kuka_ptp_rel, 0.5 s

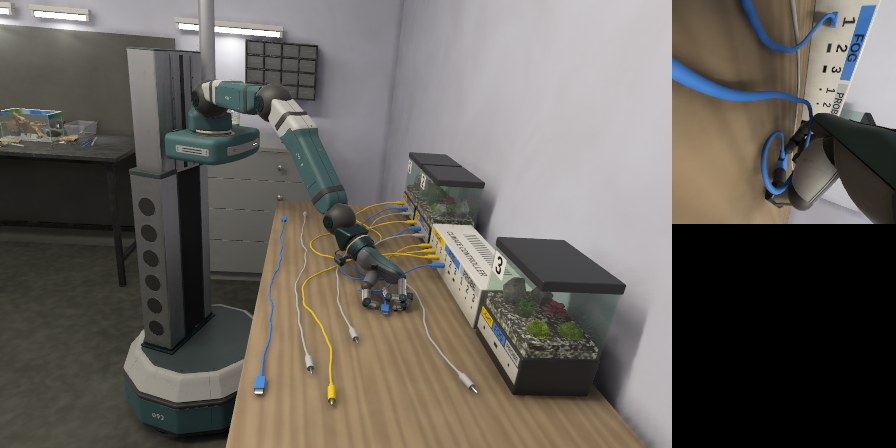R joints 31 79 56 -16 -64, 736 -437 2, 20 -76 -62, 97 26 0, 14, tips 17 27 106, 17 67 107, 6 43 74. Torso joints 659. Base. Camera 833 -1240 491, -25 90 -35, 95 29 8

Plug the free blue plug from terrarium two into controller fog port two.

GRIP(6.5)
SET_thumb({thumb_x 0.7, thumb_y 6.5, thumb_z 0.1})
SET_index({index_x 1.7, index_y -9.1, index_z 0.1})
